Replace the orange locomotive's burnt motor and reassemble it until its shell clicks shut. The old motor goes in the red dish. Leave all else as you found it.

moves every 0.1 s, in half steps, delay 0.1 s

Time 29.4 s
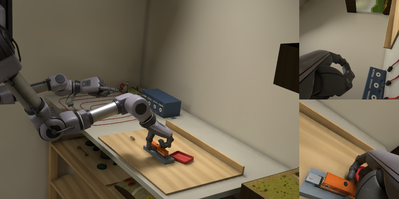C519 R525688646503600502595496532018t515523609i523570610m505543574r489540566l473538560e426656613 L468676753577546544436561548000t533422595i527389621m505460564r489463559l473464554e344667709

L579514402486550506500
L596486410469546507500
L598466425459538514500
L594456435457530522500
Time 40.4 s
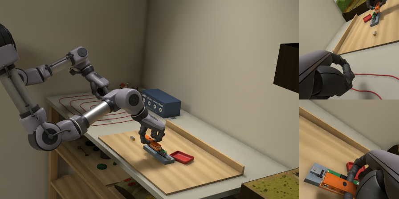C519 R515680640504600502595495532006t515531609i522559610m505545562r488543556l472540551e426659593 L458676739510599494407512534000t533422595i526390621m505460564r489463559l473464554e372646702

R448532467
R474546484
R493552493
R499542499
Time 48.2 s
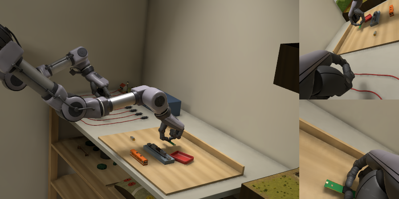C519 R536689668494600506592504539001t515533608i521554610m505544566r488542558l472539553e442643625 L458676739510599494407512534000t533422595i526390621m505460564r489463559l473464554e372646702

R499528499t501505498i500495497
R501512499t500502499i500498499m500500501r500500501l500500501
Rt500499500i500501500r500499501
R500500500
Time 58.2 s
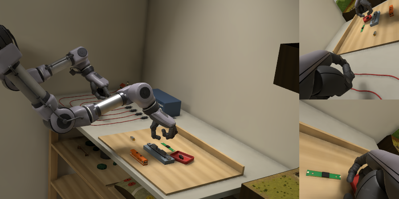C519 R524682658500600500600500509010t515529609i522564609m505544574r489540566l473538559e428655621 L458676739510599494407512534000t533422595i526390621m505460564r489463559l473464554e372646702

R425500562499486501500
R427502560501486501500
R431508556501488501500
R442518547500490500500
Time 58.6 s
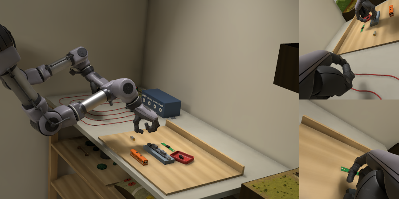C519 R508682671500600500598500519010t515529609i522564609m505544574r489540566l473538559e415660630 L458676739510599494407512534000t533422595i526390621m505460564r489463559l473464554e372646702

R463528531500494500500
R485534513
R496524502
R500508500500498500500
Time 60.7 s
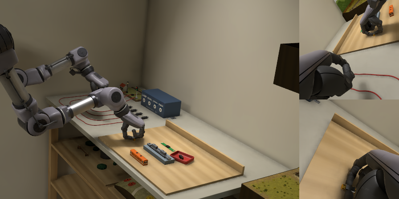C519 R499694680500600500597500524000t515534609i522556610m505544574r489540566l473538559e408661632 L458676739510599494407512534000t533422595i526390621m505460564r489463559l473464554e372646702

Rt501504497i500497497m500500498r500500497l500500498
Rt501506497i500495496m500500497
Ri500495497m500500497r500500497l500500497
Rt501506498i500494497m500500497r500500497
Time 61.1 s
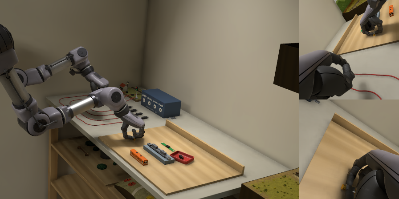C519 R499694680500600500597500524000t515535607i522555609m505544571r489540563l473538557e408661632 L458676739510599494407512534000t533422595i526390621m505460564r489463559l473464554e372646702

Rm500500497r500500497l500500498
R500498500m500500497r500500497l500500498
R500496500m500500497r500501497l500500498
R500490500
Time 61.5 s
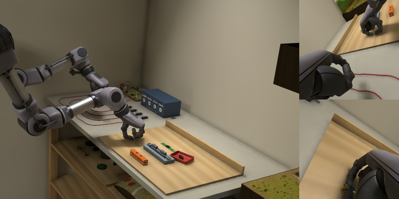C519 R499694680500600500597500524000t515535608i522555609m505544568r489540560l473538554e408661632 L458676739510599494407512534000t533422595i526390621m505460564r489463559l473464554e372646702

R500482500m500500497r500501498l500501498
R500472500
R500468500m500500497r500501498l500501498
R500478500
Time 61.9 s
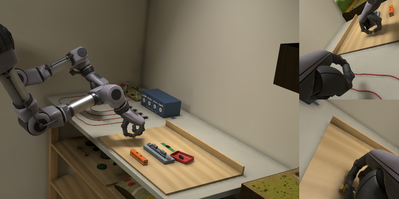C519 R499690680500600500597500524000t515535608i522555609m505544564r488542557l473539552e408661633 L458676739510599494407512534000t533422595i526390621m505460564r489463559l473464554e372646702

hold
Rm500501499r500501500l500501499
hold
R501498499
R504482496
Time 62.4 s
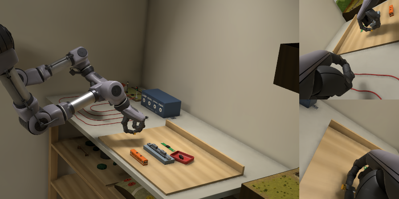C519 R499688680500600500597500524000t515535608i522555609m505545562r488543556l472540551e409661634 L458676739510599494407512534000t533422595i526390621m505460564r489463559l473464554e372646702

R508466488499500499500
R527470465497498497500
R544482439496498496500
R553490426496498496500
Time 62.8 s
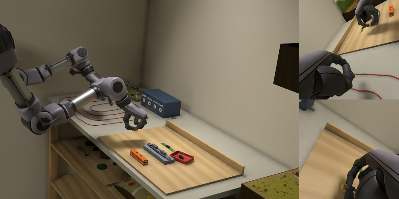C519 R502683676501600499597499525000t515535608i522555609m505545562r488543556l472540551e412660632 L458676739510599494407512534000t533422595i526390621m505460564r489463559l473464554e372646702

R553496426496498496500
R555500428496496493500
R554502425496496493500
R554502425496498493500
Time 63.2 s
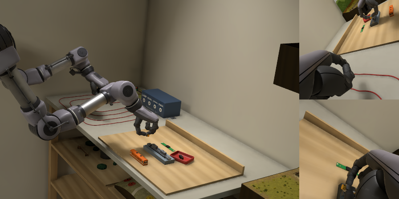C519 R514682660505600496596497527000t515535608i522555609m505545562r488543556l472540551e421660619 L458676739510599494407512534000t533422595i526390621m505460564r489463559l473464554e372646702

R549504434497498494500
R533516457497498497500
R515526478
R504520493
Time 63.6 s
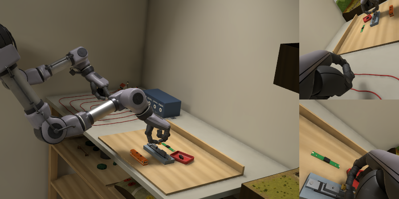C519 R524683646508599493596494529000t515535608i522555609m505545562r488543556l472540551e428658607 L458676739510599493407512534000t533422595i526390621m505460564r489463559l473464554e372646702

hold
hold
hold
R501502501501502499500
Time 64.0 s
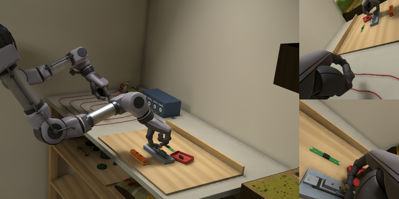C519 R525686645508599493596494529000t515535608i522555609m505545562r488543556l472540551e427658606 L458676739510599494407512534000t533422595i526390621m505460564r489463559l473464554e372646702

R501504501
R501504501500502500500
R500504500
hold
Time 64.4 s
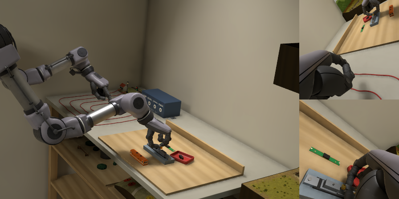C519 R525686646509599494596493527000t515535608i522555609m505545562r488543556l472540551e427658606 L458676739510599494407512534000t533422595i526390621m505460564r489463559l473464554e372646702

R500502500
R499502501
hold
R500500503
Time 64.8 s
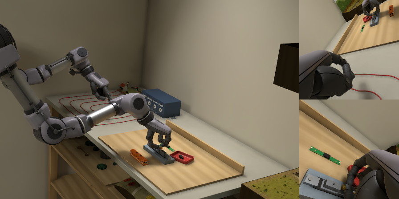C519 R525687646509599494596493527000t515535608i522555609m505545562r488543556l472540551e427659606 L458676739510599494407512534000t533422595i526390621m505460564r489463559l473464554e372646702

R500500503
R499502501
hold
R500504500501500501500
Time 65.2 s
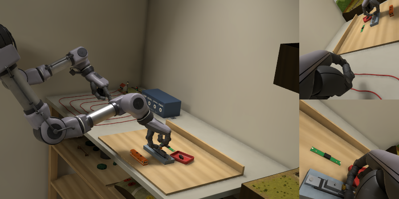C519 R525687646509599494596493527000t515535608i522555609m505545562r488543556l472540551e427659607 L458676739510599494407512534000t533422595i526390621m505460564r489463559l473464554e372646702

R501506499504500501500
R501506499506500503500
R501506499507500504500
R501504499507500504500
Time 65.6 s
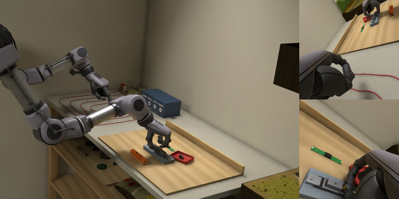C519 R525688646507600497596494527000t515535608i522555609m505545562r488543556l472540551e427658605 L458676739510599494407512534000t533422595i526390621m505460564r489463559l473464554e372646702

R500504497507500504500
hold
R500500500501500501500
hold
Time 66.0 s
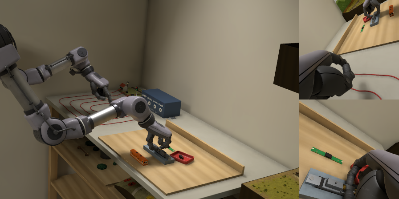C519 R525689646505600501596495527000t515535608i522555609m505545562r488543556l472540551e428658604 L458676739510599494407512534000t533422595i526390621m505460564r489463559l473464554e372646702

hold
Rt501503499i500497498
Rt500500499i500499500
Rt500499500i500501500
Rt500499500
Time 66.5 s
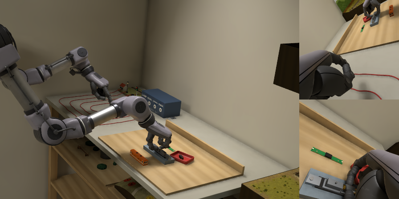C519 R525689646505600501596495527001t515534608i522556609m505545562r488543556l472540551e428658604 L458676739510599494407512534000t533422595i526390621m505460564r489463559l473464554e372646702

Rt500499500i500501500
Rt500498500i500502500
Rt500494501i500506500m500500501
Ri500506500m500499505r500498504l500499504
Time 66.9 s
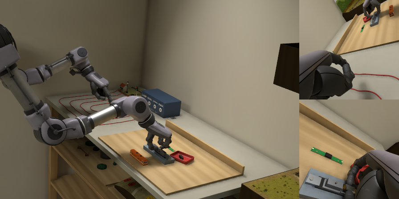C519 R525689646505600501596495527003t515533608i522557609m505545562r488543556l472540551e428658604 L458676739510599494407512534000t533422595i526390621m505460564r489463559l473464554e372646702

Rm500499506r500497506l500499505
Rt501500500m500500506r500497507l500499505
R503488503t500499500i500502500m500500506r500499505l500499504
R506466508m500500505r500500504l500499504
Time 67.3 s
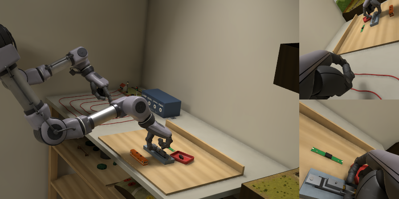C519 R525689646505600501596495527010t515528608i522563609m505544569r489540563l473538556e428658604 L458676739510599494407512534000t533422595i526390621m505460564r489463559l473464554e372646702

R519460529500494503500m500499504
R540472560499488504500
R552492576499486504500
R552510576499486504500
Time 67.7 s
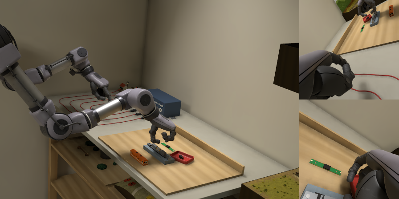C519 R531682655502600501595498532012t515527608i522565609m505543574r489540566l473538559e436651616 L458676739510599494407512534000t533422595i526390621m505460564r489463559l473464554e372646702

R534528551499490504500
R516540529
R504536507
R500520500
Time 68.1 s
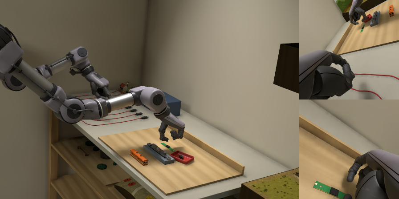C519 R537689665499600500593501538012t515527608i522565609m505543574r489540566l473538559e440645624 L458676739510599494407512534000t533422595i526390621m505460564r489463559l473464554e372646702

hold
hold
hold
R495512509500498500500
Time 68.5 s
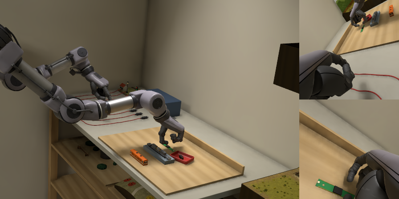C519 R537690665500600500593500538012t515527608i522565609m505543574r489540566l473538559e440645624 L458676739510599494407512534000t533422595i526390621m505460564r489463559l473464554e372646702

R491522516
R492524514
R497520506
R499512501
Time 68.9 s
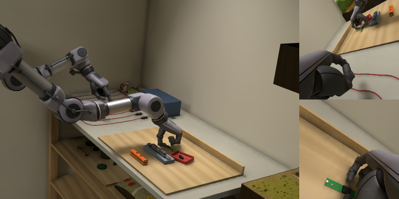C519 R536695667500600500592500539012t515527608i522565609m505543574r489540566l473538559e439645626 L458676739510599494407512534000t533422595i526390621m505460564r489463559l473464554e372646702

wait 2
R500502500t501502500i500499500
Rt501506500i500495500
hold
Ri500495500
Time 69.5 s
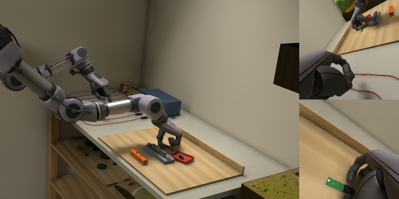C519 R536695667500600500592500539009t515530608i522563609m505543574r489540566l473538559e439645626 L458676739510599494407512534000t533422595i526390621m505460564r489463559l473464554e372646702

Ri500495500
Ri500495500
Rt500502500i500495500
Rt500499500i500499500
